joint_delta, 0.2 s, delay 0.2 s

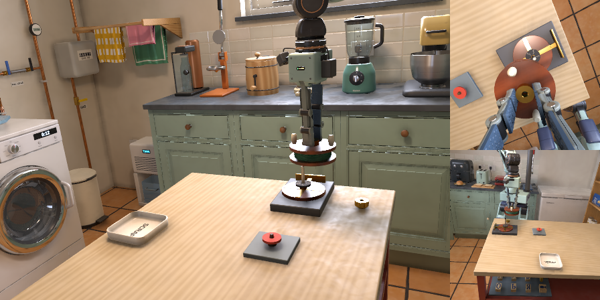R joints 18 35 49 90 -27 67 -146, 532 146 183, 1 1 -100, 4 -100 -1, 29. Torso joints 327. Base. Camera 119 920 431, 63 -72 -30, -77 -63 -9

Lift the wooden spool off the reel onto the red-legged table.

R472435526629527433589494 B500500500
